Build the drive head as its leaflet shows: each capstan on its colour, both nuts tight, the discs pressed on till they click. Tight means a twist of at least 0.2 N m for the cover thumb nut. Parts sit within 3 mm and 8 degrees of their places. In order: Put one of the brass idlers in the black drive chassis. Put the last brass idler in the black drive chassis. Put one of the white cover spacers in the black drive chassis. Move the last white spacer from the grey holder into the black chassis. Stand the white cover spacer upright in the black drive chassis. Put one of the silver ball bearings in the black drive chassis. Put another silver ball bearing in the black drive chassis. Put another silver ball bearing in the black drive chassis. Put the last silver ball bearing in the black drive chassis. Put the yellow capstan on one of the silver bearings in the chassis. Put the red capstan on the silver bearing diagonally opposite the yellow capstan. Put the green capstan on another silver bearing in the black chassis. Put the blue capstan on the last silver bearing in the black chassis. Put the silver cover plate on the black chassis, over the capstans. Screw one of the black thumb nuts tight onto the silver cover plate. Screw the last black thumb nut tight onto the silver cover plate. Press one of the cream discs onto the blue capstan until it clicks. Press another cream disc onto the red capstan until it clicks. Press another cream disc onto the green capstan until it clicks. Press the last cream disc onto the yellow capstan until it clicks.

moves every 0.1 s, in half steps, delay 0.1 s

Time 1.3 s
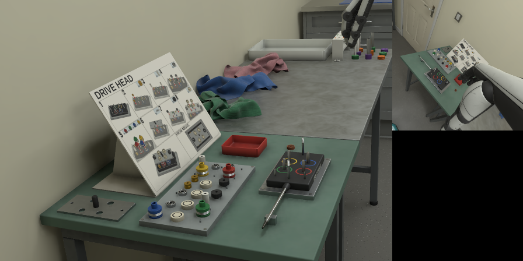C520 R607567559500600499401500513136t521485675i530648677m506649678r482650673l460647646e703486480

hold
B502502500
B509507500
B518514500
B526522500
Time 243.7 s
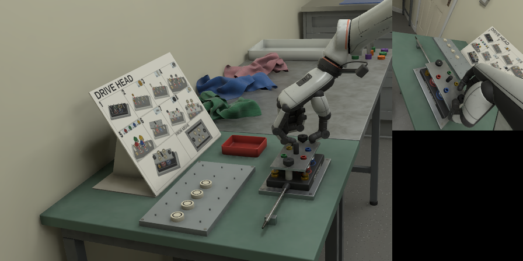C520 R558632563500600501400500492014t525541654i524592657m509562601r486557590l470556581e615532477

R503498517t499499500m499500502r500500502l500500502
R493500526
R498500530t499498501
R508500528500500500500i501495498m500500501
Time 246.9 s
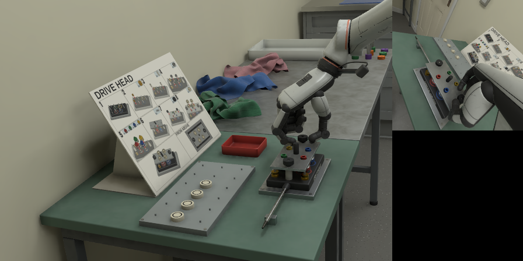C520 R558632563500600501400500491015t525541654i525593656m509562605r486557593l470555584e615532477

R503500517t499499501
R492500524t499498501
R499500529i499496499
R509500530
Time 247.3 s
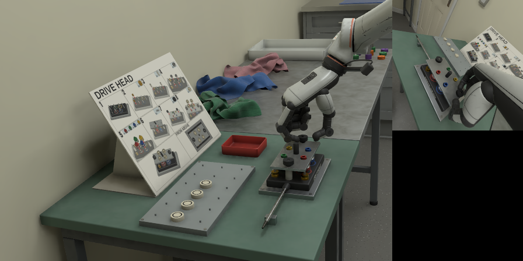C520 R559632566500600500400500491017t525541655i524596657m509562605r486557593l470555584e615533479

R510500524500500500500i500494499
R478500509i501493499
R444500497i501492498
R459498488i500497499
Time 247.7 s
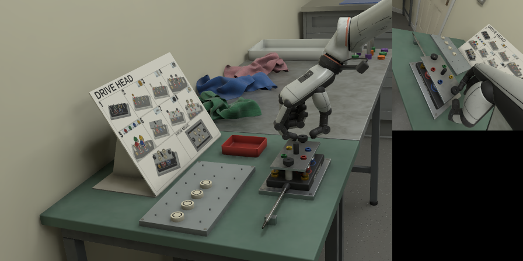C520 R556632570500600500400500491015t525541655i524592657m509562605r486557593l470555584e614534484

R495498482i500501500
R509498473
R504498469i499502500
R491498468t503503499i500501500
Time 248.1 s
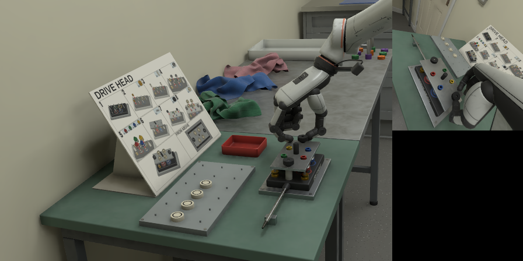C520 R555632567500600500400500491018t522538656i525592656m509562605r486557593l470555584e614534482

R490498473t503504498i500501500
R522498486t502506498
R557500500t501507498
R542500511t500502500
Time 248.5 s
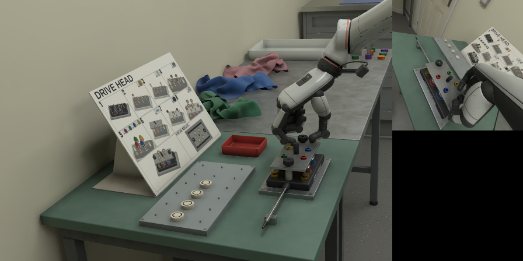C520 R558632563500600500400500491015t525541654i525593656m509562605r486557593l470555584e615532477

R505498516t499499500
R492500524i500496499
R498500530t499498500
R508500528i500495499
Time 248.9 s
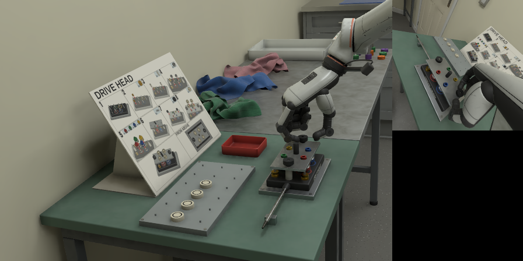C520 R559632566500600500400500491017t525541654i524596657m509562605r486557593l470555584e615533479

R512500523i500494499
R479500511i501492498
R442500498
R449498494i500498499
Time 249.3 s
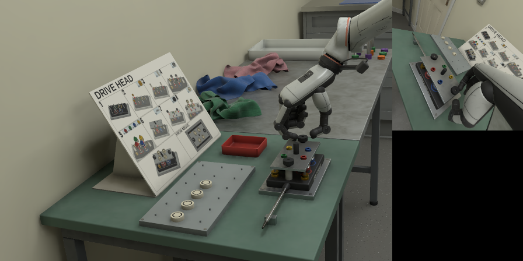C520 R556632570500600499400500491016t524540654i524591656m509562605r486557593l470555584e614534484

Ri500502500
Rt501504500
hold
Rt502505499
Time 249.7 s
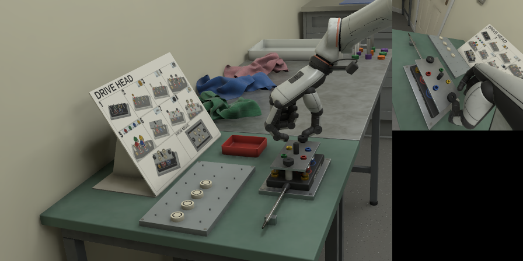C520 R552632570500600500400500491019t523537655i525592656m509562605r486557593l470555584e613535484

R504500488t502506499
R511500479
R510500470t504506499
R503500467
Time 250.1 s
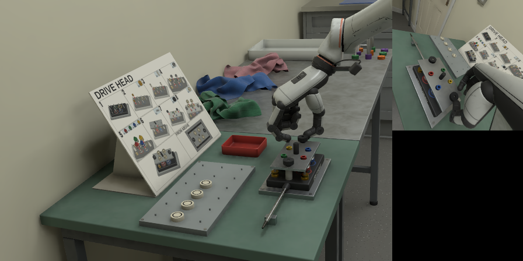C520 R554632568500600500400500491018t521538655i525593656m509562605r486557593l470555584e613534483

R490498466t506507498
R487498472
R520498487t503509497
R556498503t500508497
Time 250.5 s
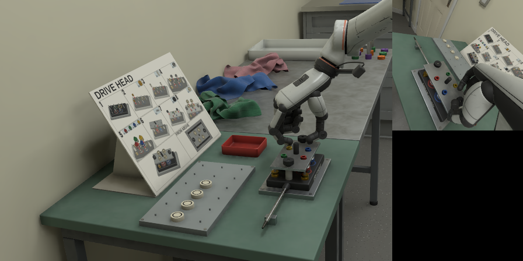C520 R554632562499600500400499491016t527541655i525593656m509562605r486557593l470555584e614533478

R541498509t498501500
R502500515t497496501
R491500523
R496500528t498496501
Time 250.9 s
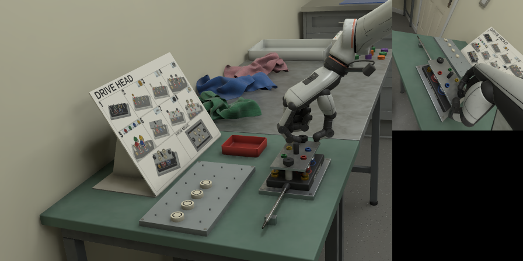C520 R560632564499600500400499491013t526544654i525595656m509562605r486557593l470555584e616533478

R508500528i499497500
R509500522i500496499
R476500510i500494499
R444500497
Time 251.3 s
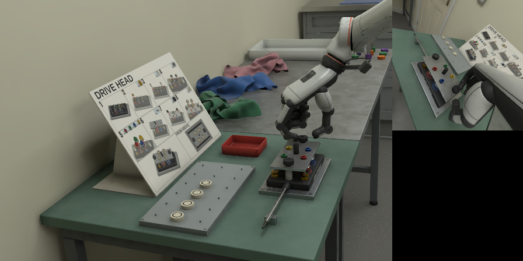C520 R559632570500600500400500491017t524540655i524595657m509562605r486557593l470555584e615534483

R459498488i500498500
R497498481i500501500
R509498473t502504499
R504498469t504504499
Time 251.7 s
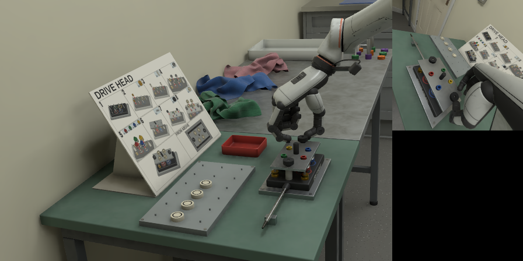C520 R554632568500600500400500491019t521537655i524592657m509562605r486557593l470555584e613534483

R491498468
R489498471t505506498
R522498486t503508498
R558498502t501508498
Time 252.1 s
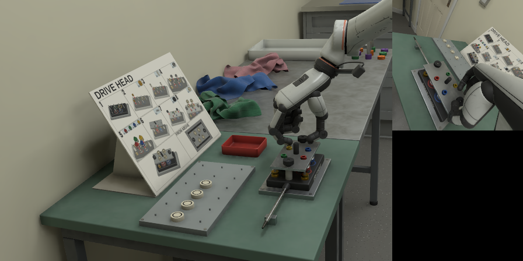C520 R554632562500600500400500491018t526538655i524593657m509562605r486557593l470555584e614533478

R542498511t499502500
R502500515t498498501
R492500524
R498500530
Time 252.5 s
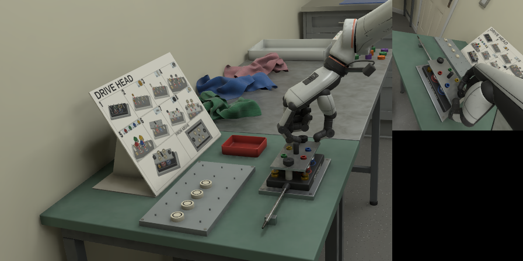C520 R559632565499600500400499491015t525542655i524595657m509562605r486557593l470555584e616533478

R508500528t499499500i500496499
R509500522
R476500510i500494498
R443500496i501494498
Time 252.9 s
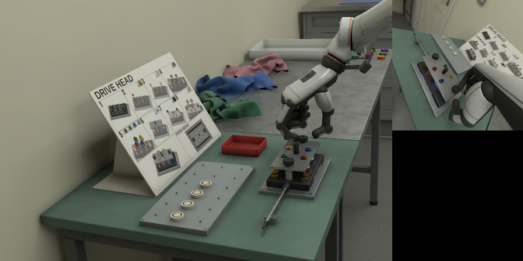C520 R559632570500600500400500491017t524540655i524595657m509562605r486557593l470555584e615534483

R458498486i500498500
R497496481i500501501
R509498473501500502500
R504500469t504504499i500501500
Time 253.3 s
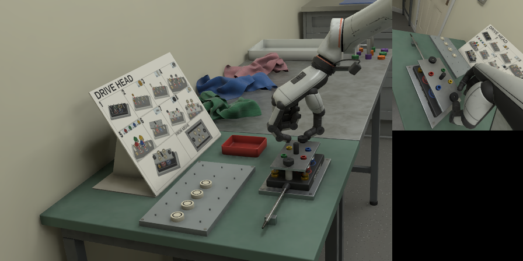C520 R554632568500600500400500491019t521537656i524592657m509562605r486557593l470555584e613534483

R492498469t505505498
R489498471t505507498
R524498485
R557498500t501508498
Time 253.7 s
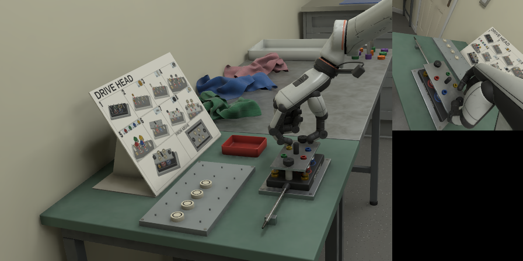C520 R554632562500600500400500491018t526538655i525593657m509562605r486557593l470555584e614533478

R542498511t499502499
R502500515t498498501
R492500524t498497501
R498500530
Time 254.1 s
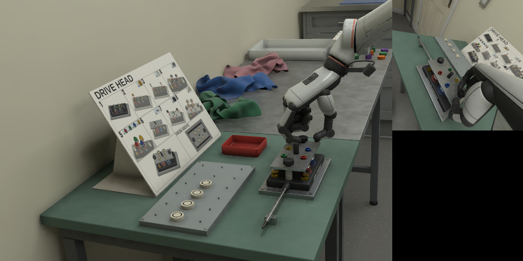C520 R559632565499600500400499491015t525542654i525595657m509562605r486557593l470555584e616533478

R508500528i499496499
R509500522500500500500i500495498
R476498510
R443498496i501494498
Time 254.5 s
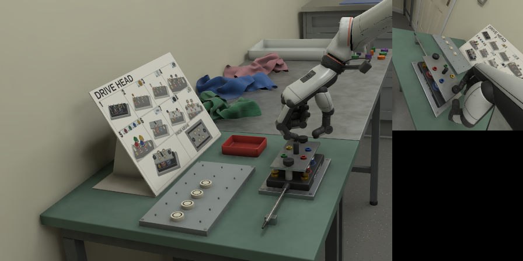C520 R559632570500600500400500491017t525540655i524595657m509562605r486557593l470555584e615534483

R458498486i500498500
R497498481i500501501
R509498473
R504500469t503504499i500501500
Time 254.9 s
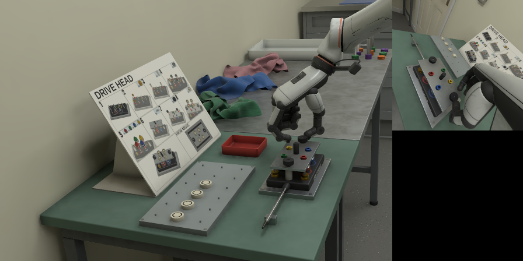C520 R554632568500600500400500490019t522537655i525592657m509562605r486557593l470555584e613534483

R491500468t504505499
R489498471t504507499
R524498485t503509498
R558498502t501509497
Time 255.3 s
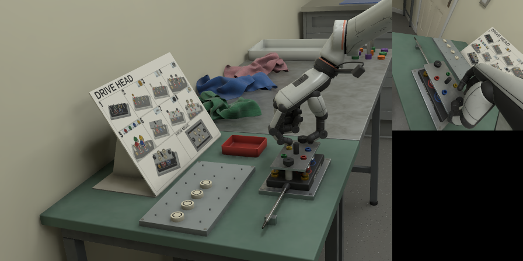C520 R554632563500600500400500491020t525536656i525593656m509562605r486557593l470555584e614533478

R541498512t500502499
R502500515t499498500
R491500523t498496501
R496500528
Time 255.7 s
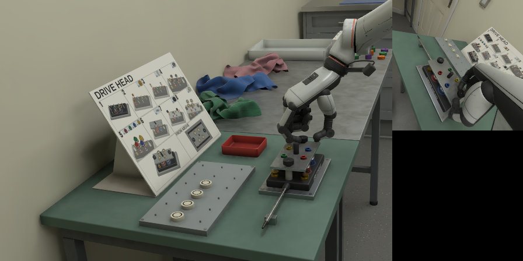C520 R559632565499600500400499490015t526542654i525595657m509562605r486557593l470555584e616533478

R508500528i500497499
R510500524i500496499
R477498512i500494498
R444498497i500493498
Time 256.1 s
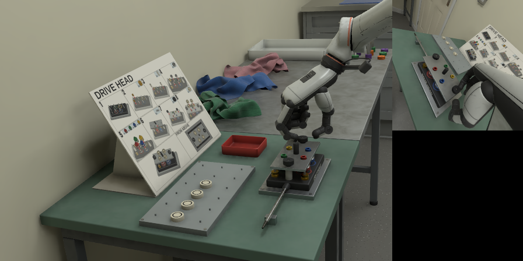C520 R559632570500600500400500491018t524540655i524595657m509562605r486557593l470555584e615534483

R458498486i500498500
R497498481i500501500
R509500473t502504499
R504500469t504505499i500501500
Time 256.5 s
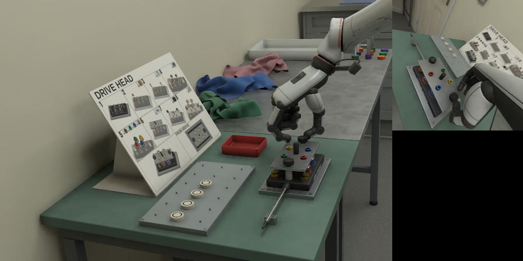C520 R554632568500600500400500490019t521537655i524592656m509562605r486557593l470555584e613534483

R493498467500500500500
R488498470500498500500t505507499
R504500483500488500500t504509498
R522500498500478500500t502510497
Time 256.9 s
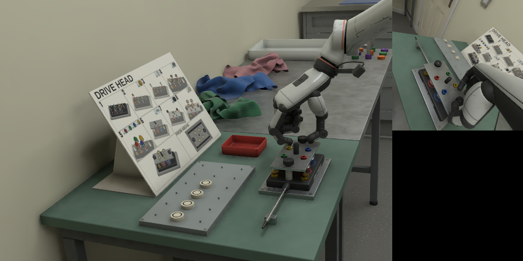C520 R554632562500600500401500488019t525537656i525593656m509562605r486557593l470555584e614533478

R521500511500474500500
R509500514499472498500t499501499
R499500513497472499500t498497501
R494500513497474499500t498496501
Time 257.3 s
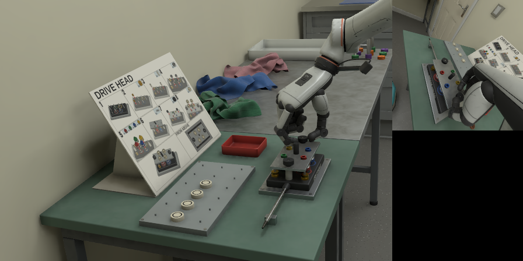C520 R557632564499600501405500469012t526544653i525593656m509562605r486557593l470555584e613535484

R496500509499484498500t498496501
Rt498498501
hold
Rt500501500
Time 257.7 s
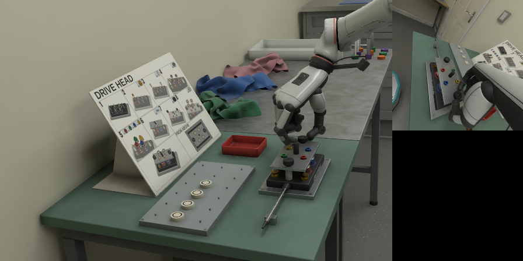C520 R556632566500600500408500460017t524539655i525593656m509562605r486557593l470555584e611537490

Rt501504499i500498500
Rt500506499i500495500
Rt500504500
Rt500498500i500495500
Ri500495500
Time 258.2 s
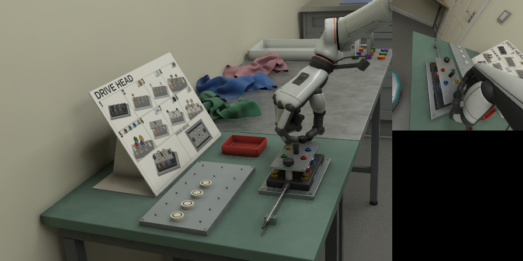C520 R556632566500600500408500460011t524543655i525589656m509562605r486557593l470555584e612537490

Ri500495500
Ri500498500
Rt501509497i501493496m500500498r500500499l500501499
Rt502517494i503486492m500499495r500500496l501501497
Rt502522491i504481489l501501496
R501498497500502500500m500500495r500500496l501501496
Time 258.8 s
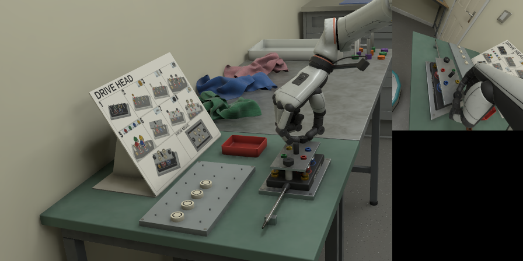C520 R556633566500600500408500460008t524544654i525585656m509562603r486557592l470556583e611537490

R502496499500512500500t502520492i503481490m500500495r500500496l501501496
R502496499500522500500r499500496
R502496499500530500500m500500496r499501496l500501497
R502496499501534502500m500500496r500501496l500500497
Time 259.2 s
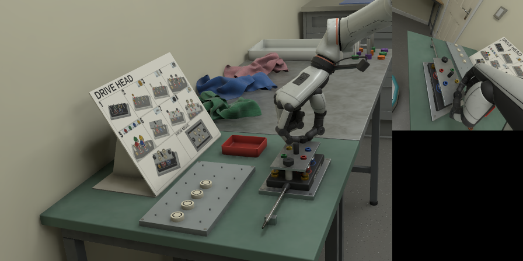C520 R556633566500600499405500468007t523545654i525585656m509561596r486557586l471557578e612536488

R502496499503536501500t504520491m500500496r500501496l500501497
R502496499503536501500m500501496r500501496l500501497
R502496499503536501500
R502496499503536501500m500502498r499502498l500501498
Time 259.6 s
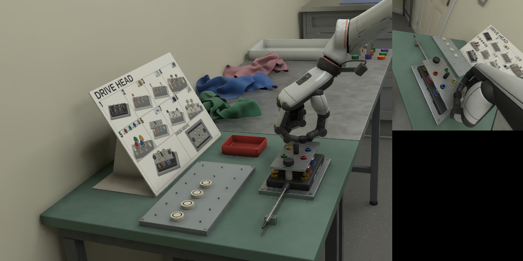C520 R557633566500600499400500495007t523545654i525585656m509562591r486558582l470558574e615533480

R502496499502536499500
R502496499500536500500
R502496499501536502500
R502496499503532501500
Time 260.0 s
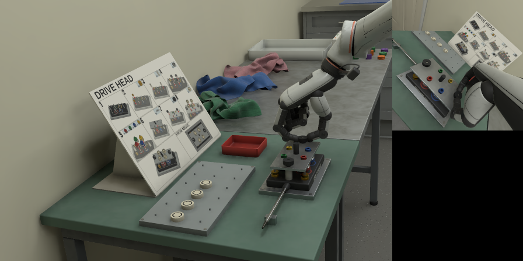C520 R557633566500600499402500522008t522545654i525585656m509564589r486560580l469559572e616531472

R502496499503532501500
R503496501503532501500
R503496501502530499500
R502496499502528499500
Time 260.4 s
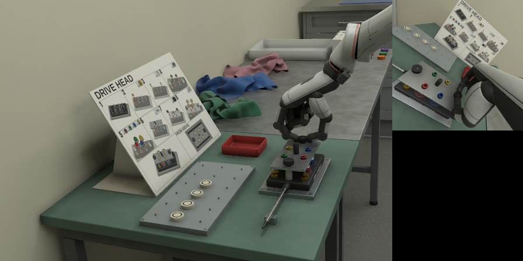C520 R557633566499600499411500545008t521545654i525585656m509564589r486560580l469559572e618530465

R502496499502526499500t507520491r500501499
R503496501502524499500
R503496501500518500500
R502496499501512502500
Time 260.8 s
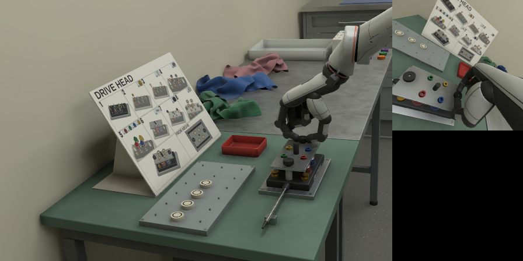C520 R557633566500600500421500562008t521545654i525585656m509564589r486560579l469559572e619529460

R502496499502508499500
R500498500500498500500
hold
hold
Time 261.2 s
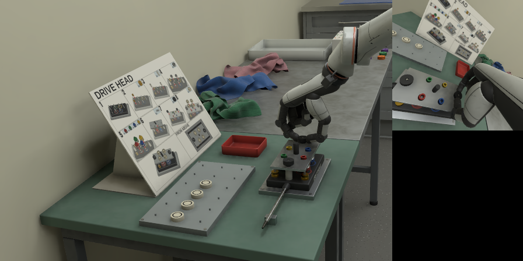C520 R557633566500600500424500564008t521545654i525584656m509564589r486561579l469559572e619529459

hold
Rt508521490i504481491
Rt505512495i502489495
R502496499t500501500i500499500
Rt499499500i499501500
